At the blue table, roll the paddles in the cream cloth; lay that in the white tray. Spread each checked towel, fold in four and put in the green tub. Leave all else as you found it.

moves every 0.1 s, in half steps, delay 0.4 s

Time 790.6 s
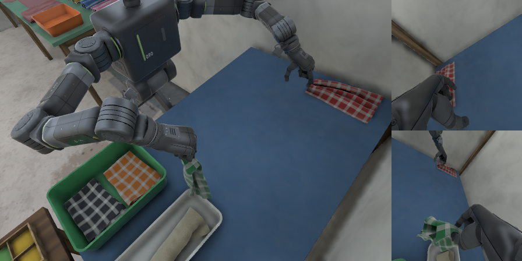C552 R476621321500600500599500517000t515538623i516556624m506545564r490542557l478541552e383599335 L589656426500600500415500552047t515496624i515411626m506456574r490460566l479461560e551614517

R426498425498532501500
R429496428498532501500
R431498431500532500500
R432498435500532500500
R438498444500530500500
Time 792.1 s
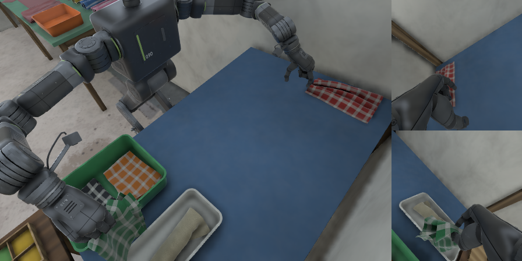C552 R434622282500600500584500445000t515538623i516556624m506545564r490542557l478541552e358596344 L589656426500600500415500552047t515496624i515411626m506456574r490460566l479461560e551614517

hold
R497496503500502500500
R484504504500510500500
R471512508500520500500
R462518512500524500500
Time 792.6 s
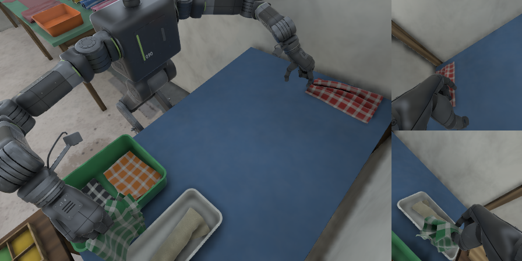C552 R434623282500600500584500445000t515538623i516556624m506545564r490542557l478541552e358596345 L589656426500600500415500552047t515496624i515411626m506456574r490460566l479461560e551614517

R459518517500520500500
R460518523499514498500
R459516528499508498500
R455518534500506500500
R454518536500504500500
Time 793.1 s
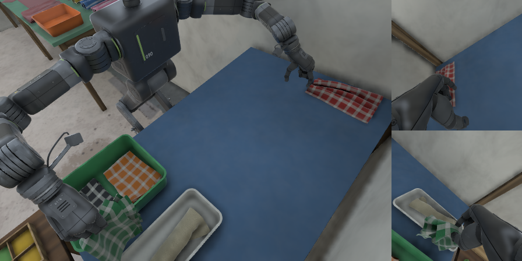C552 R427626284500600500575500434000t515538623i516556624m506545564r490542557l478541552e351596349 L589656426500600500415500552047t515496624i515411626m506456574r490460566l479461560e551614517

R453520539499502498500
R455522538499502498500e454490547
R458526535499502498500
R463528531498500496500
R466534527497500497500
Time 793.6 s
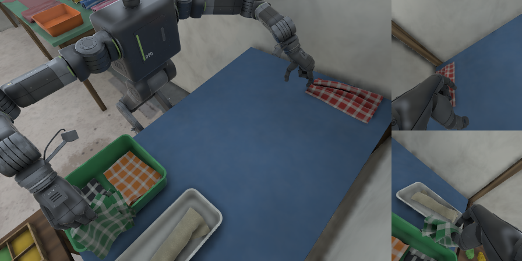C552 R417631292501600499572499430000t515538623i516556624m506545564r490542557l478541552e340592359 L588656426500600500415500552047t515496624i515411626m506456574r490460566l479461560e551614517

R468538526497500497500
R470542527497500497500
R469542526496500495500
R471542525496500495500
R469540526496500495500
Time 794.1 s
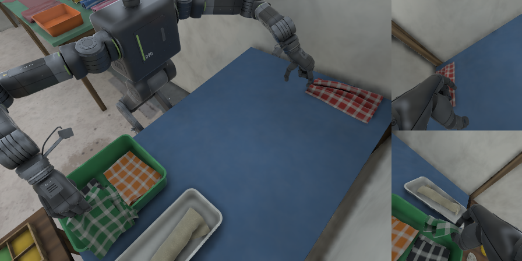C552 R408639299503600497571496430000t515538623i516556624m506545564r490542557l478541552e331590369 L588656426500600500415500552047t515496624i515411626m506456574r490460566l479461560e551614517

R469540526497500497500
R469536526497500497500
R471536525497500497500e483502533
R469536526497500497500
R471534525497500497500
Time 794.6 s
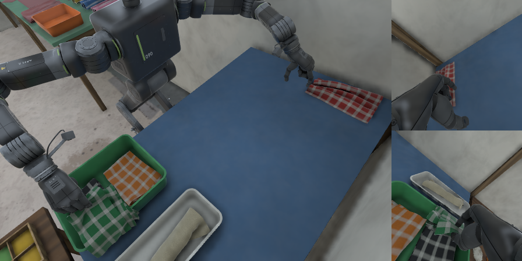C552 R400650305507600493571491430000t515538623i516556624m506545564r490542557l478541552e326587379 L588656426500600500415500552047t515496624i515411626m506456574r490460566l479461560e551614517

R471534525497500497500
R471532525496500495500
R471532525
R468534526496500495500
R466536527
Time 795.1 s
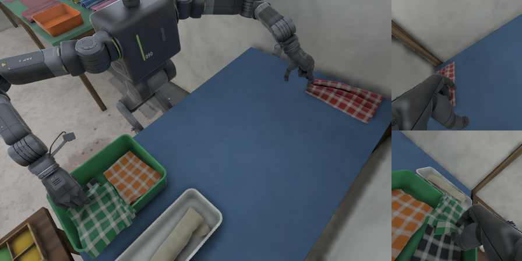C552 R393659311509599490571487430000t515538623i516556624m506545564r490542557l478541552e323587386 L588656426500600500415500552047t515496624i515411626m506456574r490460566l479461560e551614517

R464534528496500495500
R466532527496500495500
R471528525
R480520519497500499500
R489510511
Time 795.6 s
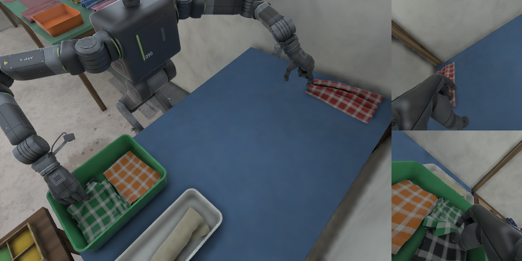C552 R385667317513598487570482431000t515538623i516556624m506545564r490542557l478541552e320590395 L588656426500600500415500552047t515496624i515411626m506456574r490460566l479461560e551614517

hold
R502500499
hold
hold
hold
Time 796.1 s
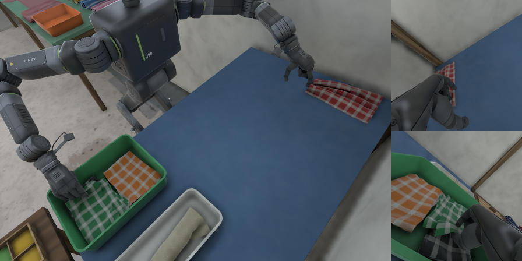C552 R380672321515598485570479431000t515538623i516556624m506545564r490542557l478541552e318596402 L588656427500600500415500552047t515496624i515411626m506456574r490460566l479461560e551614517

hold
R504498500
R506498500
hold
R503498501499500498500
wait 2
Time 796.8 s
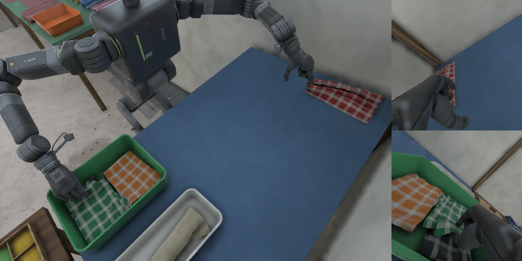C552 R381672321514598485570479431000t515538623i516556624m506545564r490542557l478541552e318595401 L588656426500600500415500552047t515496624i515411626m506456574r490460566l479461560e551614517

hold
R505492496501500502500
R510484492
R518472486503500503500
R524462479504500505500
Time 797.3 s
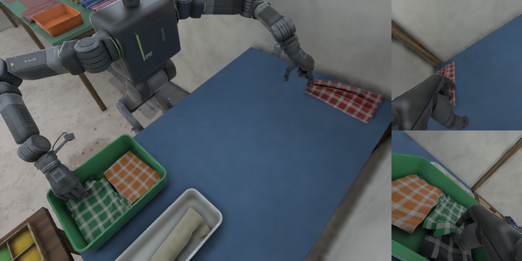C552 R381672321515598485569479431000t515538623i516556624m506545564r490542557l478541552e318596402 L588656426500600500415500552047t515496624i515411626m506456574r490460566l479461560e551614517

R527454476504500505500
R531450474504500505500
R533448471506500504500
R537446469507500506500
R541440464505500507500e516494459
